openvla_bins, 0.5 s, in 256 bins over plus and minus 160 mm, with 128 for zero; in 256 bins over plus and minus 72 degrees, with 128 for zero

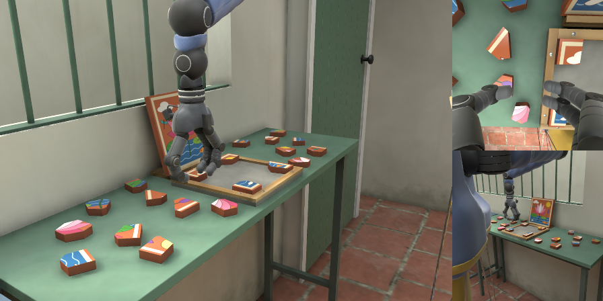R -73 60 953, 2 96 28, 60 -23 77, 52, tips 0 -38 162, 15 37 163, -15 37 163. Base. Camera 1189, -2 -96 -28

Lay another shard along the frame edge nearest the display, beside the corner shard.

61 142 125 128 122 126 88 128 128 128 128 128 128 128 128 128 128 128 128
